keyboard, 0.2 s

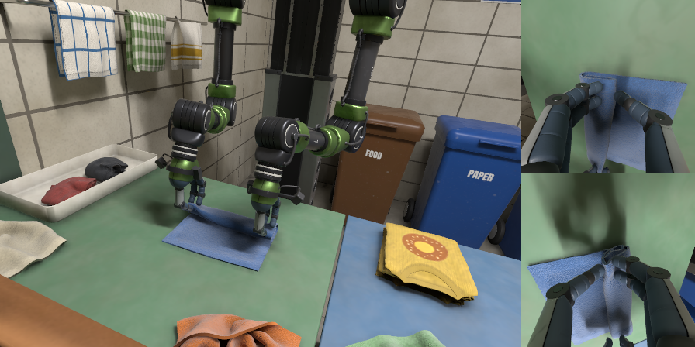R -149 422 674, 10 96 25, 35 -26 90, 10, tips 0 -13 145, 12 14 146, -12 15 146. L 48 424 599, 10 97 24, -35 26 -90, 16, tips 0 17 146, 12 -16 147, -12 -16 147. Base. Camera 1273, 4 43 90, 100 -8 0

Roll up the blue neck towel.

R> d2 r4 w5 k5 j2 x1 L> d1 r4 w5 k5 j2
